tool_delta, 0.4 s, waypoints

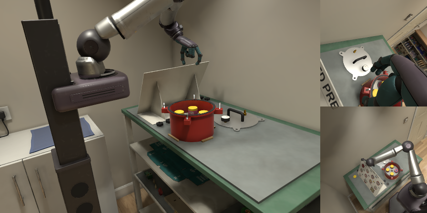R 142 171 1131, 0 100 -1, 87 0 -49, 58, tips 15 10 124, 24 83 125, 6 83 125, -10 40 66, -22 39 60. Base. Camera 471, -3 33 94, 100 8 0

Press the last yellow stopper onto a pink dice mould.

R609426492500501439499t500500500i500500500m500500500r500500500l501500500 B500500500
